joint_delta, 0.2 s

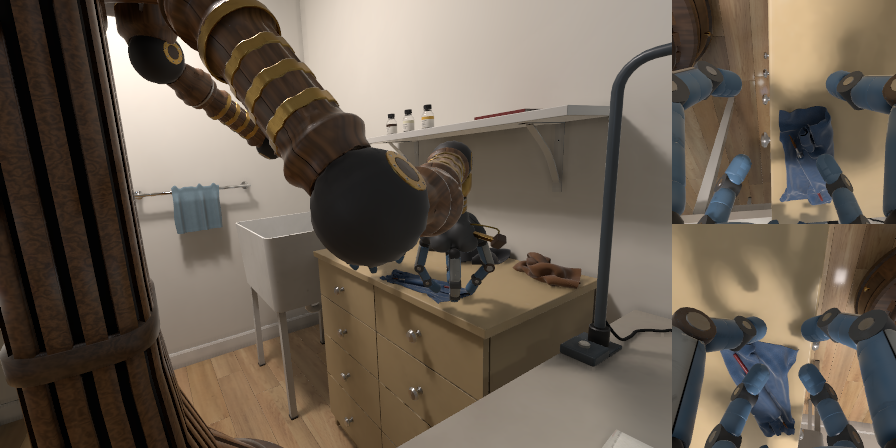R joints 79 42 -103 112 42 -87 -100, 575 -274 200, 15 12 -98, -71 70 -2, 52, tips 0 -36 179, 35 0 179, 0 35 178, -36 0 179. L joints 34 63 -110 106 55 -70 -54, 564 -1 199, 8 -15 -99, 70 71 -5, 110, tips 0 64 179, 64 0 179, 0 -65 179, -64 0 179. Torso joints 464. Base. Camera 0 -781 494, 48 86 -18, 86 -50 -7

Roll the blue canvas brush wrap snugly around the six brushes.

R486501493504479482522501t500499500i500500500m500500500r500500499 L470495509488505480519501t500500500i500500500m500500500r500500500
